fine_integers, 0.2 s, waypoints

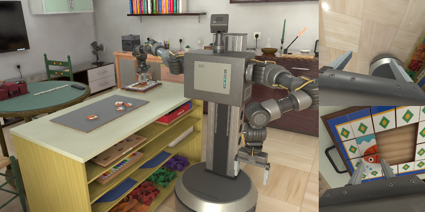R -271 -801 787, 0 0 -100, 100 5 0, 49. L 480 344 686, 0 0 -100, 0 -100 0, 110. Base. Camera 1494 593 1375, -77 -54 -34, -56 83 -3
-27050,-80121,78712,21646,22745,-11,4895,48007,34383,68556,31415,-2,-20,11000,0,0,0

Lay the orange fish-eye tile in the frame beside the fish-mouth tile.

-27047,-80131,78095,21638,22757,-17,3926,48019,34387,68545,31413,-1,-17,11000,-2,3,1
